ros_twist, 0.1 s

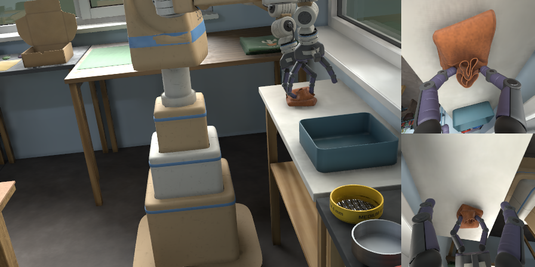R 443 -164 442, 10 14 -98, -99 -1 -10, 126, tips 0 -74 147, 0 74 147. L 440 -45 375, 20 -26 -95, 98 1 21, 46, tips 0 32 146, 0 -31 147. Base. Camera 70 -1584 922, 0 92 -40, 99 -4 -10

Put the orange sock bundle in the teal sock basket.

right_twist: {linear: {x: 0.000, y: 0.000, z: 0.000}, angular: {x: 0.00, y: 0.00, z: 0.00}}
right_gripper: {position: 0.126}
right_thumb: {thumb_x: 0.000, thumb_y: 0.000, thumb_z: 0.000}
right_index: {index_x: 0.000, index_y: 0.000, index_z: 0.000}
left_twist: {linear: {x: 0.006, y: -0.006, z: 0.015}, angular: {x: 0.00, y: 0.00, z: 0.00}}
left_gripper: {position: 0.046}
left_thumb: {thumb_x: 0.000, thumb_y: 0.000, thumb_z: 0.000}
left_index: {index_x: 0.000, index_y: 0.000, index_z: 0.000}
cmd_vel: {linear: {x: 0.000, y: 0.000}, angular: {z: 0.00}}
